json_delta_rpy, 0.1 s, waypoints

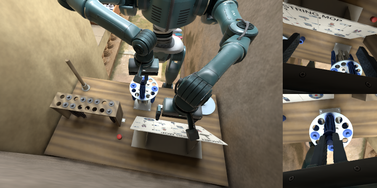R 448 -81 362, -2 0 -100, 14 -99 0, 12. L 608 59 373, 0 1 -100, 1 -100 -1, 110. Base. Camera 778 -46 841, -48 -6 -87, -15 99 2

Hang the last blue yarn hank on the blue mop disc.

{"right": {"position": {"x": -0.1, "y": -0.3, "z": -49.5}, "rotation": {"roll": 0.1, "pitch": 0.0, "yaw": 0.0}, "grip": 0.00}, "left": {"position": {"x": 0.9, "y": 0.1, "z": 0.5}, "rotation": {"roll": -0.4, "pitch": 0.1, "yaw": -0.5}}, "base": {"forward": -0.1, "left": 0.1, "turn_left": 0.0}}
